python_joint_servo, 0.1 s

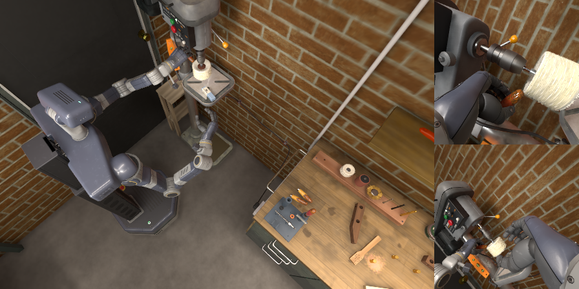R joints 38 30 -7 107 87 -66 30, 509 -208 275, 26 97 0, 91 -25 34, 40, tips 15 19 124, 21 74 125, 4 75 125, -13 75 122, -28 77 109. L joints 18 70 -53 88 -8 -65 26, 700 124 278, 77 34 -54, -64 31 -71, 17, tips 15 -30 124, 21 -62 126, 4 -62 126, -14 -61 122, -28 -56 109. Torso joints 519. Base. Camera 126 -747 1295, 29 33 -90, 73 -68 -1
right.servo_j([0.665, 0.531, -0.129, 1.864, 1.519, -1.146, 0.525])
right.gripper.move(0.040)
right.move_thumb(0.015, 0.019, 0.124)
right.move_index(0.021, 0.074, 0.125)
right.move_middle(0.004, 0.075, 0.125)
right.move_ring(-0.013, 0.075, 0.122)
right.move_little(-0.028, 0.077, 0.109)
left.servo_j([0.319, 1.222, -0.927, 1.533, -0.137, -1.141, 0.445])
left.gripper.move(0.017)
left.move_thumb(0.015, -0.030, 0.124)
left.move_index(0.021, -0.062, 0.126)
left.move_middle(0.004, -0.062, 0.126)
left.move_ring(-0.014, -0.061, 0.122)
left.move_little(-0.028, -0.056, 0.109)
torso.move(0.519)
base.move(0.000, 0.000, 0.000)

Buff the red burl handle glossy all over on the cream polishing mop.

right.servo_j([0.664, 0.532, -0.130, 1.864, 1.518, -1.146, 0.526])
right.move_middle(0.004, 0.074, 0.125)
right.move_little(-0.028, 0.076, 0.109)
left.servo_j([0.320, 1.232, -0.918, 1.545, -0.116, -1.157, 0.430])
left.gripper.move(0.002)
left.move_thumb(0.018, -0.064, 0.109)
left.move_index(0.020, -0.043, 0.119)
left.move_middle(0.005, -0.050, 0.121)
left.move_ring(-0.013, -0.058, 0.121)
